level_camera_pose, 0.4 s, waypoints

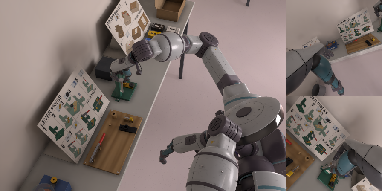R -124 1255 1185, 2 99 14, -99 0 17, 8, tips 22 38 153, 23 79 154, 9 55 79. L 142 1114 639, 0 100 0, 100 0 -6, 119, tips 21 14 152, 30 -130 154, 6 -130 154. Base. Camera 1460, -1 76 65, 100 1 0
R469814546502599514401500517008t500500500i500500500m500500500 L536779410500600500600500494119t500500500i500500500m500500500 B500500500

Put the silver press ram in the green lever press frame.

R469801582502599514401500517000t501511497i502490497
